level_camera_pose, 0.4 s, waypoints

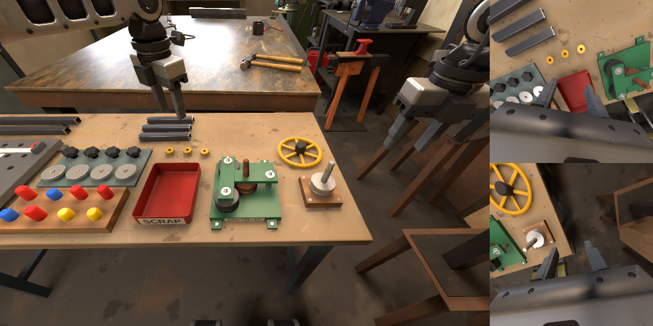R 323 251 299, 0 100 0, 99 0 -10, 50. L -178 248 424, 1 100 0, 83 0 -56, 52. Base. Head 0 46. Camera 1232, 0 72 70, 100 0 0
R581563325500600500599500490050 L456562356501600500583500444052 B500500500 E500500

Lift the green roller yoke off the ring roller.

R581563325500600500600500491050 L481562338500600500553500415052 E500499
